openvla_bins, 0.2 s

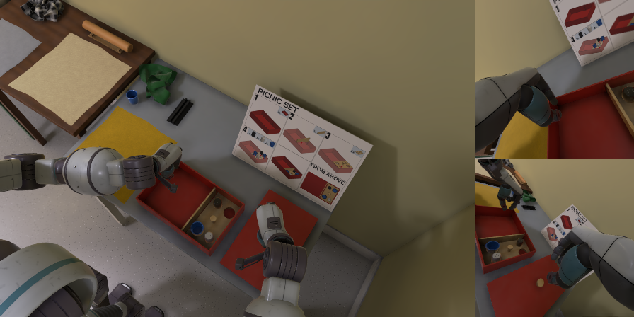R 77 202 1087, -1 37 93, -2 -93 37, 32, tips 21 32 153, 30 84 154, 5 84 155. L -219 38 1287, -5 41 91, -35 85 -40, 4, tips 22 -41 153, 24 -76 155, 9 -54 93. Base. Camera 1287, 1 -45 -90

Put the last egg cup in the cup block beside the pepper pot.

128 128 128 128 128 128 68 128 128 128 128 128 128 128 128 128 109 99 142 132 124 116 9 128 128 128 128 128 128 128 128 128 128 128 128
